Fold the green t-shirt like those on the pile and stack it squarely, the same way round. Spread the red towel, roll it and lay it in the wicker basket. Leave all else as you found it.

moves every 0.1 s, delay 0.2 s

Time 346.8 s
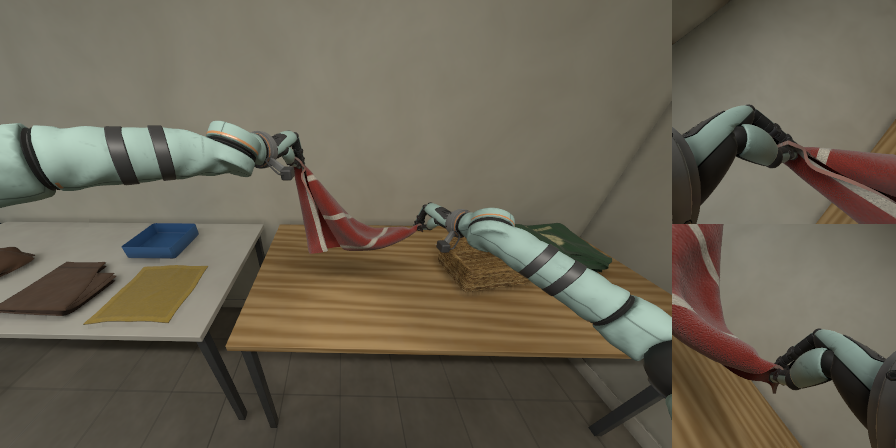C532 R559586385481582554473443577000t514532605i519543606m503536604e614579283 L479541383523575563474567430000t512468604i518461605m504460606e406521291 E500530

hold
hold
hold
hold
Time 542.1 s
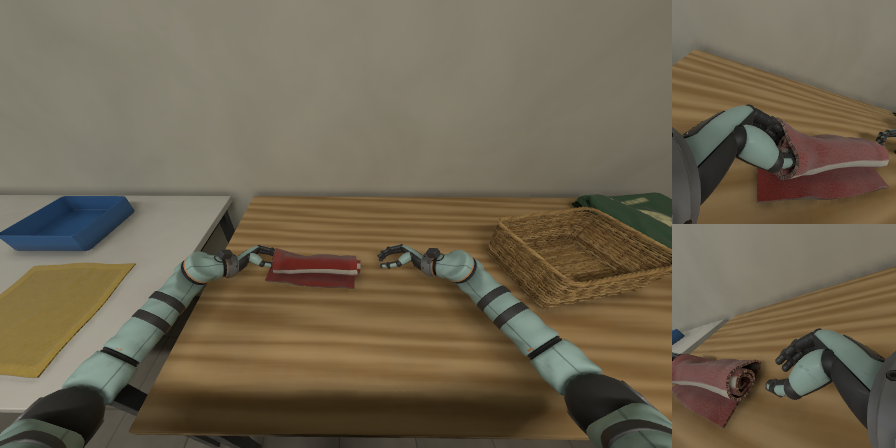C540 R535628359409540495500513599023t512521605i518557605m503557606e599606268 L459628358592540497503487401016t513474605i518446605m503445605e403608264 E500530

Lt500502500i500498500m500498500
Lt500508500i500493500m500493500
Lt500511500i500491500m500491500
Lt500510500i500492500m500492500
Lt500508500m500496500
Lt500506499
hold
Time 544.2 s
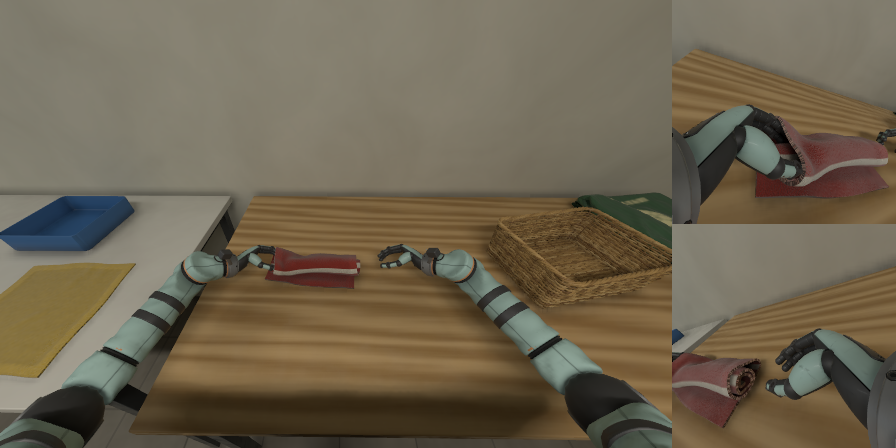C540 R535628359409541495500514599023t512521605i518557605m503557606e599605268 L458628358591541497503486401038t513486605i518435605m503436605e403608264 E500530

R502491499499499498500 L493497499500501501500
R502490499498499498500 L493497499
R502489499498500498500 L494497499500500501500
R502489499499500498500 L494497499
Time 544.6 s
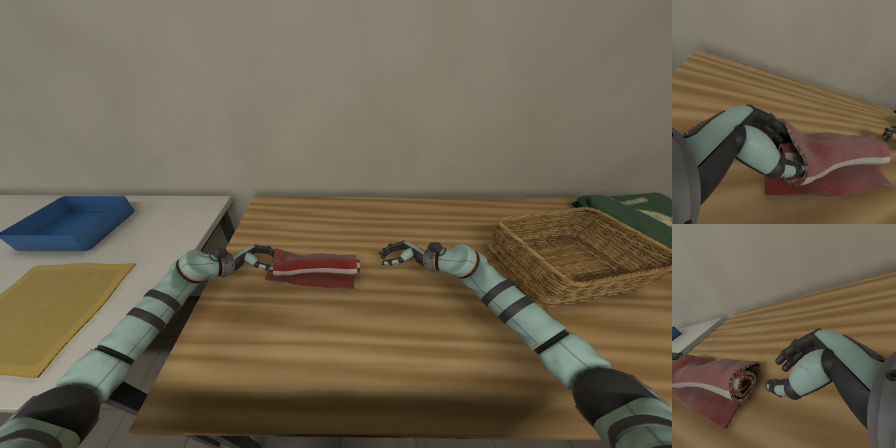C540 R536625359410543494500516599023t512521605i518557605m503557606e601602269 L456628358591541496502486401038t513486605i518435605m503436605e401607264 E500530

R502490499498500497500 L495496499499500501500
R502490499497500497500 L495495499499500502500
R502490500498499498500 L495495499
R501490499498499498500 L495495499499501501500e501498503
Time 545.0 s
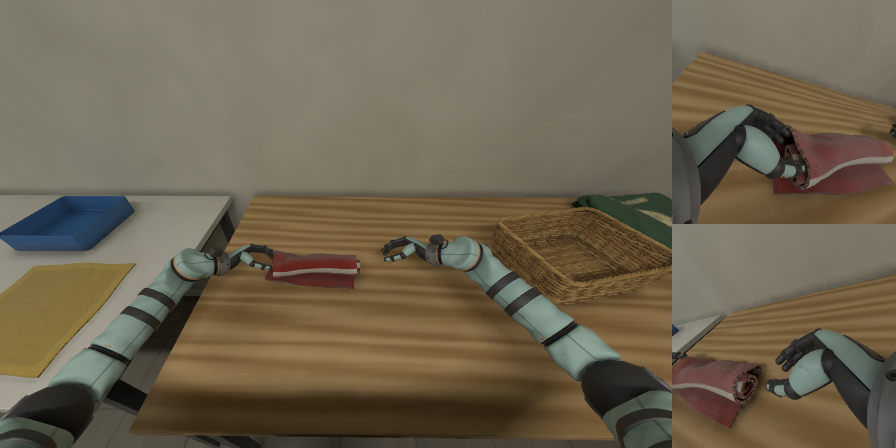C540 R537621359412546492501519598023t512521605i518557605m503557606e604599271 L453628358590543496502485401038t513486605i518435605m503436605e400606264 E500530

R501489499498500497500 L495495500499501502500
R501489499498499497500 L495494500499500502500
R501490499497499498500 L496494499
R501490499498500498500 L497494499499500501500
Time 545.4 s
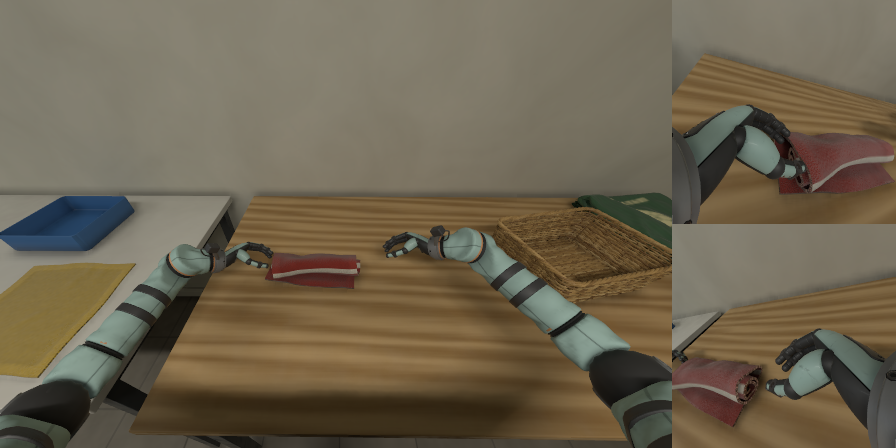C540 R538617359414549490501522598023t512521605i518557605m503557606e605595273 L451626359589545494502484401038t513486605i518435605m503436605e399604265 E500530

R500491499499500498500 L497494499
R500493499 L497495499500500501500
R500496499499500500500
hold
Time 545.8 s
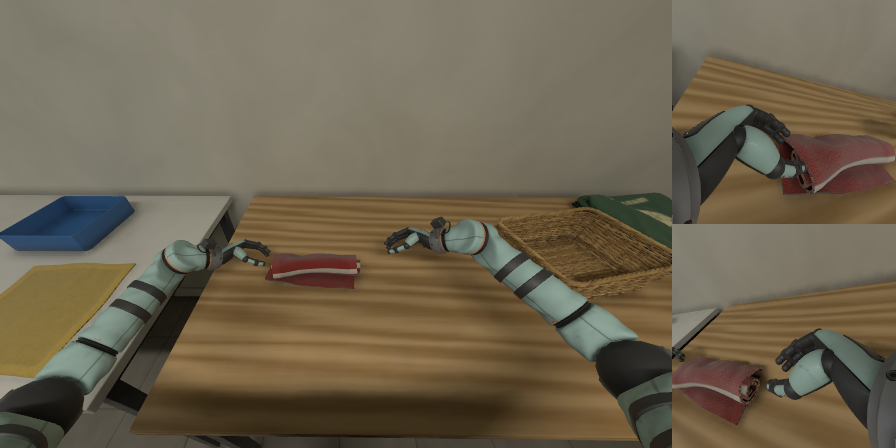C540 R538614359415552488501525597023t512521605i518557605m503557606e606591274 L449624359589546494502483402038t513486605i518435605m503436605e397603265 E500530

R500498499
hold
hold
L501498499499500499500
L502497499497499497500
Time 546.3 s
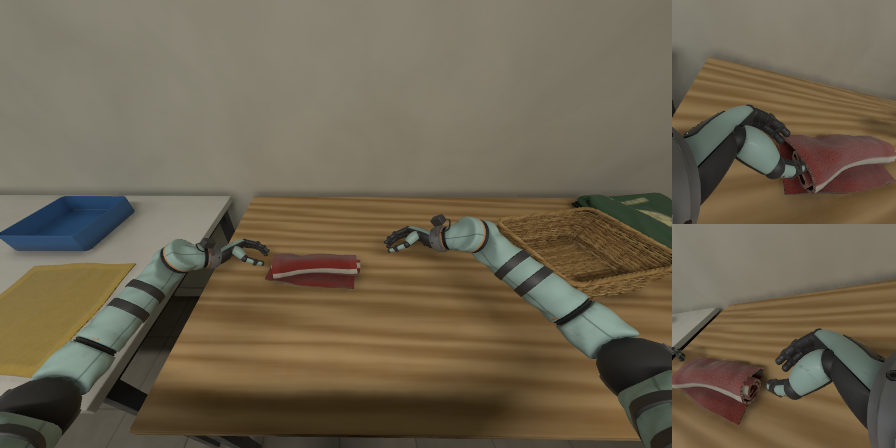C540 R538613359415552487501526597023t512521605i518557605m503557606e606590275 L448624359588547494502483402038t513486605i518435605m503436605e397602265 E500530

L504495499495497495500
L505492500492495492500e500497503
L506490500489494489500e498495504
L507489500486493486500e499495505
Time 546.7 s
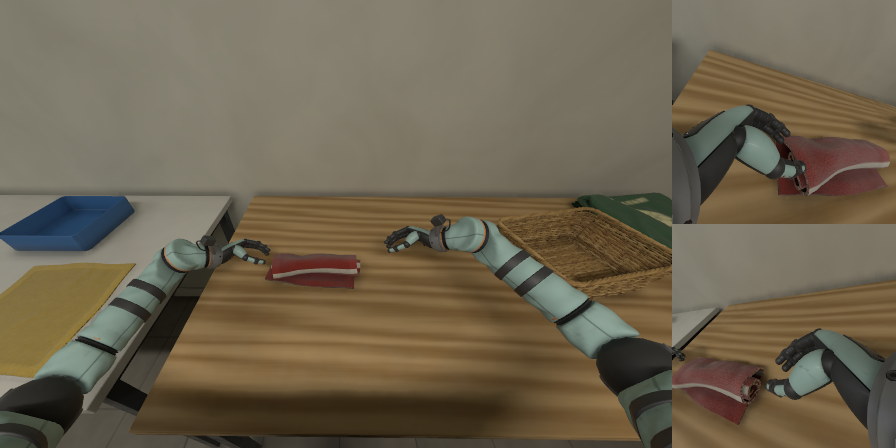C540 R538613359415552487501526597023t512521605i518557605m503557606e607590275 L450623359591541494504477403038t513486605i518435605m503436605e397602265 E500530

L507488501482492484500e500495505
L508486502479490482500e500494505
L509486502476489480500e499494505
L508486502473488478500e498493506
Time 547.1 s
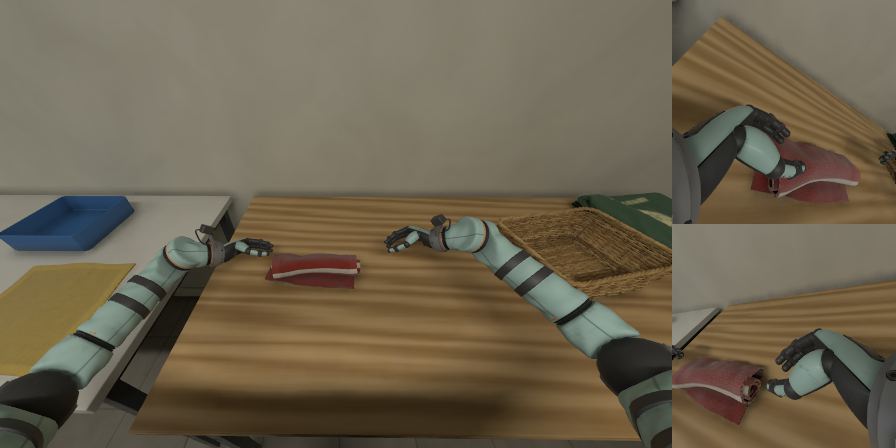C540 R538613359415552487501526597023t512521605i518557605m503557606e607590275 L453617360598518498507452412038t513486605i518435605m503436605e396600267 E500530

L507487503470487476500e498492506
L507487504466487474500e499491506
L506489504463486473500e499491506
L504492504460485473500e498491506
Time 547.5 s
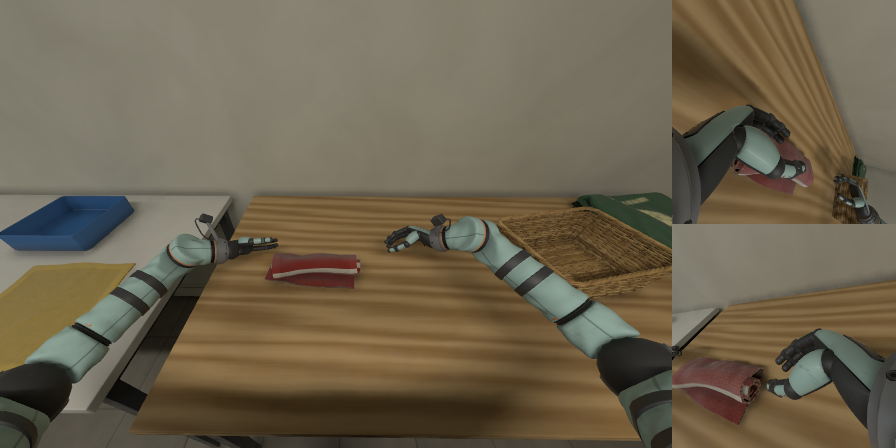C540 R538613359415552487501526597023t512521605i518557605m503557606e607590275 L457611362598486516498418442038t513486605i518435605m503436605e395597268 E500530

L503494503457485472500e498490506
L502497502455485471500e498489506
Re496503501 L502498502453485471500
L501501500451485471500e498489506
